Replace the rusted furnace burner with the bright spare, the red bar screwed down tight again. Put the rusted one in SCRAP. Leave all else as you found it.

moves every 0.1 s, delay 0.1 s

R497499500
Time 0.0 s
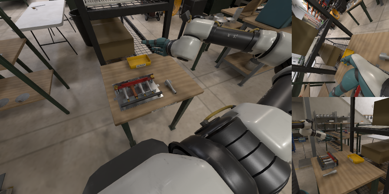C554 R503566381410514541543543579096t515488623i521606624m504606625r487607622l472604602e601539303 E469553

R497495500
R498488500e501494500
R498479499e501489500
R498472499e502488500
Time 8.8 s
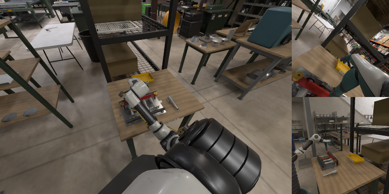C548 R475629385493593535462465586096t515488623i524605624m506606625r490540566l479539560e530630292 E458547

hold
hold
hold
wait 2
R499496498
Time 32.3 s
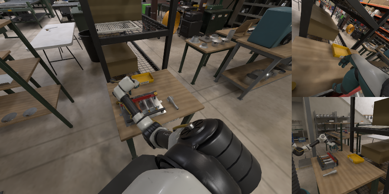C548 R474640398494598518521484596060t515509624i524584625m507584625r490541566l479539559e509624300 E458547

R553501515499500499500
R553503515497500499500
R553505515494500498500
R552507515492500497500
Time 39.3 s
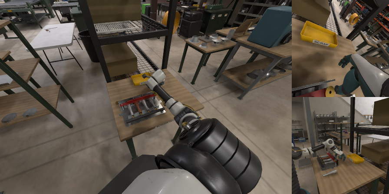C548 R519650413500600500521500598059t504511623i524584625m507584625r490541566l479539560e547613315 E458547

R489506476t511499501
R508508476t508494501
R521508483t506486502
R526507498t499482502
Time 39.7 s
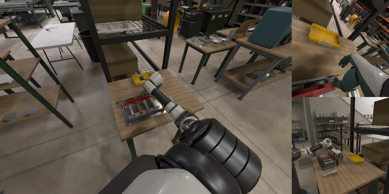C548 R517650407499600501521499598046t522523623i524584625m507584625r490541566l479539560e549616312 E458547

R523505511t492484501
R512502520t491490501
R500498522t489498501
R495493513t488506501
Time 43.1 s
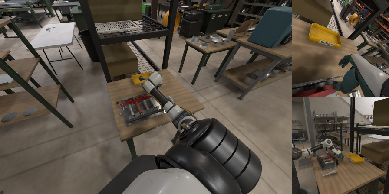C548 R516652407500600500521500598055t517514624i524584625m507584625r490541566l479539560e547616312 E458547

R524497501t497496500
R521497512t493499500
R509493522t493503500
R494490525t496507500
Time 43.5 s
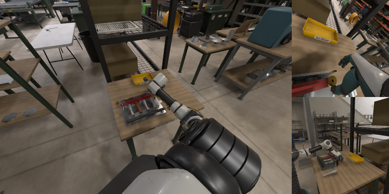C548 R523652408500600500522500598066t515503624i524584625m507584625r490541566l479539560e554614312 E458547

R479489516t500508501
R472492501t503505501
R477499485t508502501
R489506475t509496501
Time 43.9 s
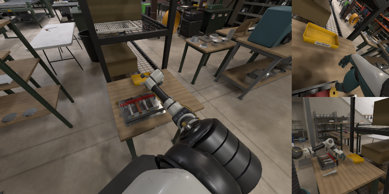C548 R516649412500600500521500598054t510516624i524584625m507584625r490541566l479539560e545614315 E458547

R507509475t507492501
R520508483t503485501
R525501500t499490500
R522498513t495494500
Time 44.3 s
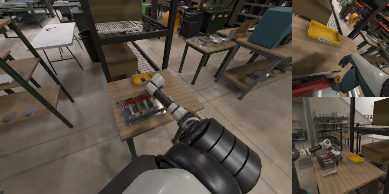C548 R520652405500600500521500598062t522508625i524584625m507584625r490541566l479539560e552616311 E458547

R509493522t494500500
R494490524t494507500
R479488515t499510500
R471490502t505511501
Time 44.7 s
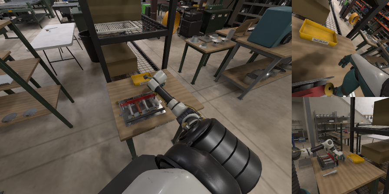C548 R522651413500600499521500598067t507502623i524584625m507584625r490541566l479539560e550613314 E458547

R476499486t511507501
R486507476t515499502
R505510475t511493501
R519508483t507485502
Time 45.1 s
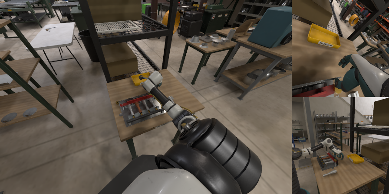C548 R515650408500600501521499598047t518522623i524584625m507584625r490541566l479539560e546616313 E458547

R526501499t500487501
R522497512t495493500
R509494522t493499500
R494490524t495506500
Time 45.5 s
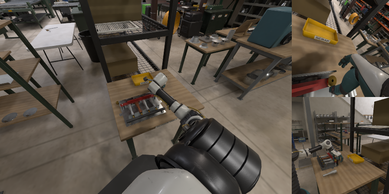C548 R523652408500600500521500598069t518500624i524584625m507584625r490541566l479539560e554614312 E458547

R478489516t499508500
R471492502t504507500
R476499485t508501501
R490506474t505497501
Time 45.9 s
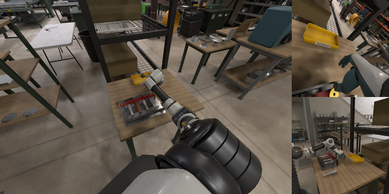C548 R516649412500600500521500598058t514512624i524584625m507584625r490541566l479539560e545614315 E458547

R509507476t501498500
R521502486t499499500
R523498502
R518497514t498501500
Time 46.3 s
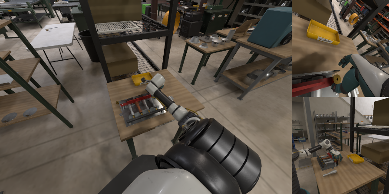C548 R520652405500600500521500598062t516507624i524584625m507584625r490541566l479539560e552616311 E458547

R505493522t499503500
R492490522t501504500
R479491512
R472493499
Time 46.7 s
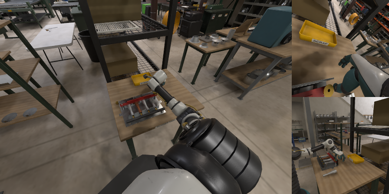C548 R522650413500600500521500598058t513511624i524584625m507584625r490541566l479539560e550613314 E458547

R479501484t502499500
R492508475t501498500
R510508477t500498500
R521502486t499498500
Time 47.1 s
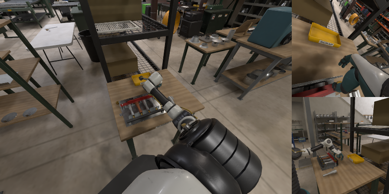C548 R516652407500600500521500598059t516511624i524584625m507584625r490541566l479539560e546616312 E458547

R523498501t498499500
R519497513
R506494522t499503500
R494490522t501503500
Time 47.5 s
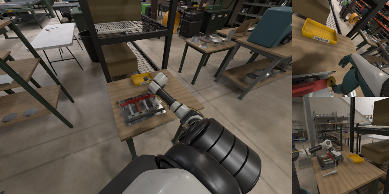C548 R524652409500600500521500598062t513507624i524584625m507584625r490541566l479539560e554614312 E458547

R490487510
R493487498t503501500
R498490492
R500493494t502499500
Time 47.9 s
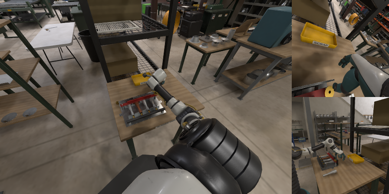C548 R521648412500600500521500598059t515511624i524584625m507584625r490541566l479539560e550613315 E458547

R500496497t500499500
Rt500499500
hold
hold
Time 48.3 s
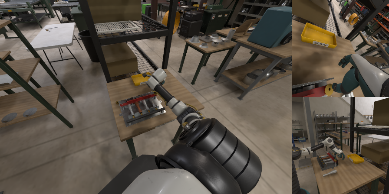C548 R521647412500600500521500598059t515510624i524584625m507584625r490541566l479539560e551612315 E458547

hold
R499498495500506500500t500512500i500488500m500488500
R498498492500512500500
R496497490500517500500t500507500i500492500m500492500
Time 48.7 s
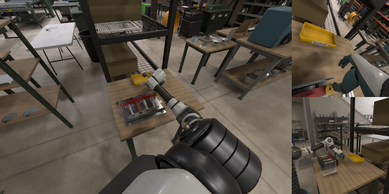C548 R521647411500600500526500596049t515515624i524579625m507579625r490541566l479539560e550613315 E458547

R496497490500518500500t500506499l500500499
R496498490500518500500t500502500i500498500m500498500l500499500
R497498490500518499500t500505499i500496499m500497499l500500499
R497498490500518499500t501514498i499491499m500491498r500500497l500500498
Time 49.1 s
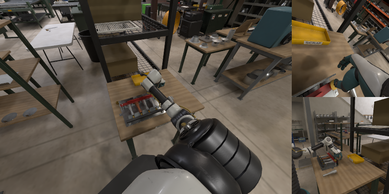C548 R520647407499600500549500587036t515522624i524573625m506573625r490540566l479539559e544616314 E458547

R497498490500518500500t500503500i500498500m500498500r500499500l501500500
R497498490500518500500t500510498i500495499m500495499r500500498l500500499
R497498490500519500500t499492502i501504501m500504502r500500502l500500502
R496498490500518500500t499493501l500500501
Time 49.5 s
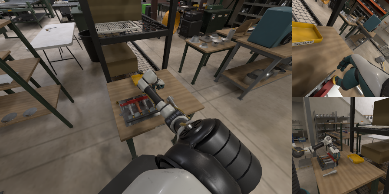C548 R519647403500600500570500571021t516531623i523567624m507567624r490540564l479539558e536617314 E458547

R497499490500518499500m500504501
R498504492499516499500
R498509494499513500500
R499511497500509500500
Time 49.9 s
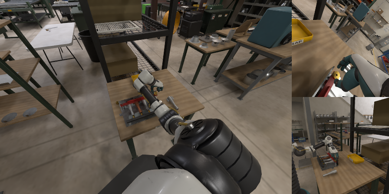C548 R518648400500600500585500552033t515523624i524571626m507571625r490540566l479539560e529617314 E458547

R500511498500507500500
hold
R500500499
hold
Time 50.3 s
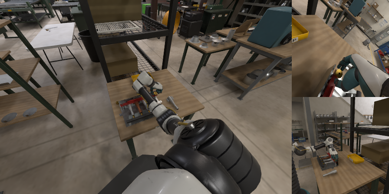C548 R518652400500600500589500545034t515523624i524571626m507571625r490540566l479539560e526617315 E458547

hold
Rt500505500i500494500m500495500
hold
Ri500494500m500495500
Rt500504500i500494500m500495500
Ri500494500m500495500
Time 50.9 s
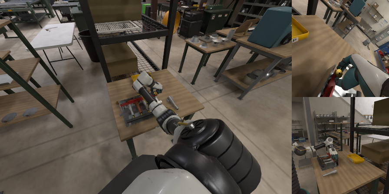C548 R518652400500600500589500545024t515527624i524565626m507566625r490540566l479539560e526617315 E458547

Rt500499500i499499500m500495500
Rt501509498i499495498m500497498r500500499l500500499
Rt502519494i498491496m499493496r500500497l501500497
Rt503527491i498487496m499490495
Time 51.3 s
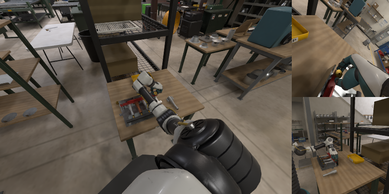C548 R518652400500600500589500545021t515527624i524563625m507564625r490540566l479539559e526617315 E458547

Ri498488496r500500497
Ri498487496m500489496r500500497l501500497
R500498498
R500498498501496500500r500500497
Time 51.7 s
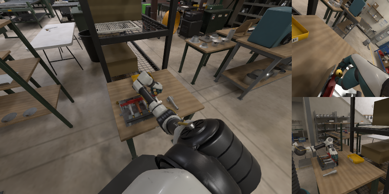C548 R518652400500600500589500545019t515529624i524562625m506564625r490540562l479539555e526617315 E458547

R500497499501489500500r500500497l500500498
R500497499500483500500
R500497499500481500500
R500497498500481500500t502524491r500501498l500501499
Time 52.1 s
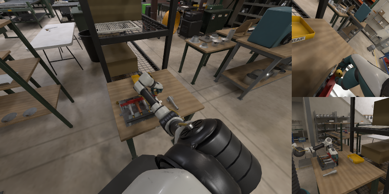C548 R518652400500600500580500560019t515529624i524562625m507564625r490540559l479539553e530619313 E458547

R500496498500481500500
R500490499500485500500
R500480499500491500500m499488495r499501499l500501499
R502477503500494500500
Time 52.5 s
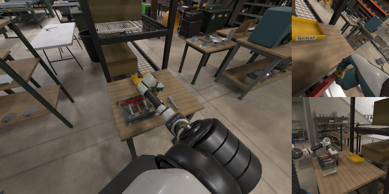C548 R518649400500600500564500576019t515530624i524562626m507564625r490541557l479540552e537620310 E458547

R505482509500494500500
R509489518500490500500r500502499l500501499
R514494526500486500500
R517497532501483501500
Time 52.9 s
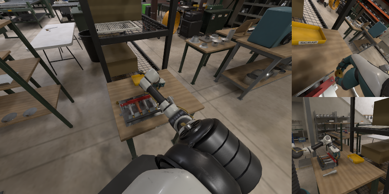C548 R521644405501600499555500584019t514530624i524562626m506564625r490542556l478541551e541617314 E458547

R518498534501482501500
R518500534501482500500
R517504532501483500500
R513513525501486500500
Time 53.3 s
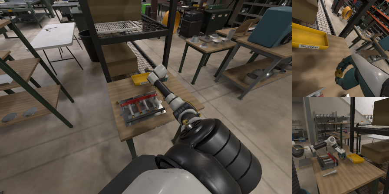C548 R528644419500600500533500595019t514530624i524562626m506564625r490543556l478542551e546610319 E458547

R509525516501491500500
R504536507500495500500
R501542502
R499538499
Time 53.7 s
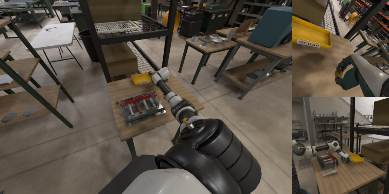C548 R531656426500600499521501598018t514530624i524562626m506564625r490543556l478542551e543607322 E458547

R499527498
R499514498
R500506498
R500501498501500500500
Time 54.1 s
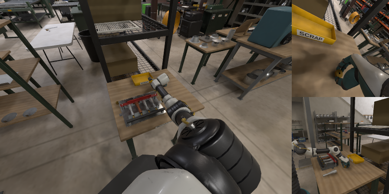C548 R531667426500600499521501598018t514530624i524562626m506564625r490543556l478542551e538609322 E458547

R500499498
hold
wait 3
R500499497
hold
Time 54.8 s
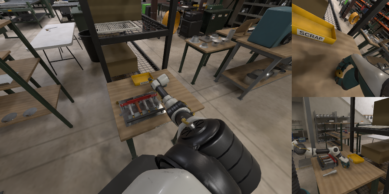C548 R531667426500600500521500598018t514530624i524562626m506564625r490543556l478542551e538609322 E458547

hold
hold
R500499498t501512497i499493498m500494498
R500500498t500499500i500499500m500499500
Rt500498500i500502500m500502500
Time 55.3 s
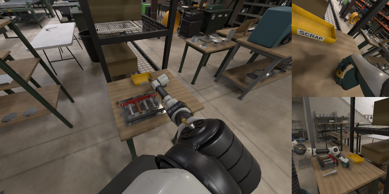C548 R531667426500600500521500598019t514529624i525563626m506564625r490543556l478542551e538609322 E458547

R500497498t500497500i500505500m500504500
R500487498t500491500i500512500m500511500r500499502l500499501
R500474499t501489500i499513499m500511499r500497503l501497503
R500460499t501493501i499508500m500507500r500499505l501498505
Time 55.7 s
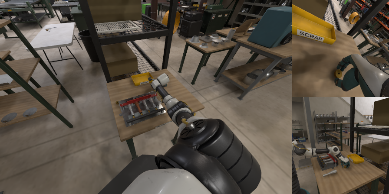C548 R531665426500600500521500598033t514523624i525571626m506571625r490542557l478541551e539609321 E458547

R499453498t501498500i499502500m500502500r500499504
R495455494501498500500
R490463490503496500500m500499500r500500502l500501503
R483474482506493500500r500500502
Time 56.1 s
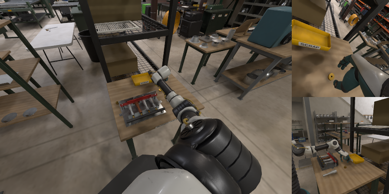C548 R530648425500600502519498598042t515519624i524575626m506576625r490541561l479539556e546607322 E458547

R474482475508490500500r500500502l500500503
R467488468510488500500r500500502
R463490464510486501500r500500502
R461493462508485500500r500500502
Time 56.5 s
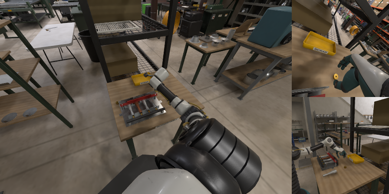C548 R519642415500599514505486599041t515519624i524575626m506575625r490541564l478540559e555611315 E458547

R460495463506484500500
R458498463502484499500r500499501
R458500464499484499500
R459501465496484498500
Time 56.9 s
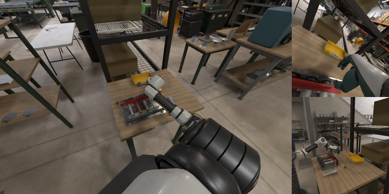C548 R503640400497598520484480597041t515519624i524575626m506575625r490540566l478540559e557617306 E458547

R460502467494485498500
R467502473494488498500
R476501480495491499500
R486501487496494499500
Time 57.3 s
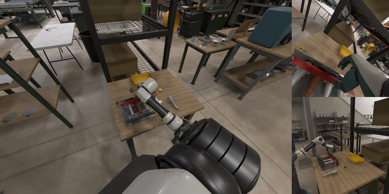C548 R489642388496599512465487593041t515519624i524575626m506575625r490540566l478540559e547624301 E458547

R493499494
hold
R499499499
hold
hold
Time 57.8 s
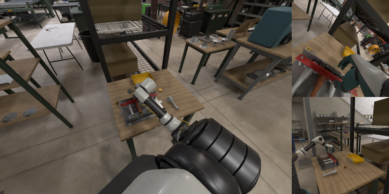C548 R486642386496599510462490592041t515519624i524575626m506575625r490540566l478540559e544625300 E458547

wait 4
R499498500
hold
hold
hold
R500502499t500511500i500488500m500489500
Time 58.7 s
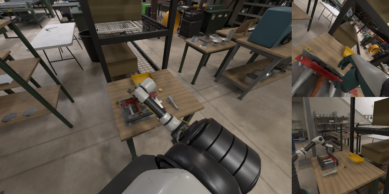C548 R486642386496599510462490592041t515519624i524575626m506575625r490540566l478540559e544625300 E458547

R500506499t500505500i500496500m500497500
R500510499t500503500i500496500m500497500
R499510500t500503501i500495500m500495500
R499510500t500503500m500495500
